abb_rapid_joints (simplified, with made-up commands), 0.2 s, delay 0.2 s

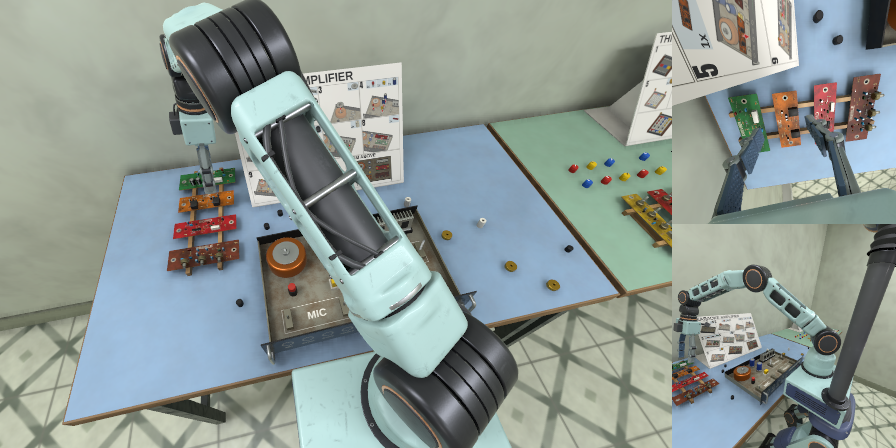R joints -31 51 -11 65 21 63 97, 591 315 97, -3 17 -98, -99 -13 1, 74. Torso joints 318. Base. Camera -9 120 644, 58 -12 -81, -21 -98 0
MoveAbsJ [-30.9,51.0,-11.0,65.4,20.8,63.4,97.4], v10, fine, tool0;
g_MoveTo 73.5;
Set_torso [317.7];
Set_base [0.0,0.0,0.0];

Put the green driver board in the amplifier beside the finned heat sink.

MoveAbsJ [-28.4,65.7,-11.8,40.5,22.9,70.8,106.6], v500, fine, tool0;
Set_base [-0.1,-0.3,0.0];
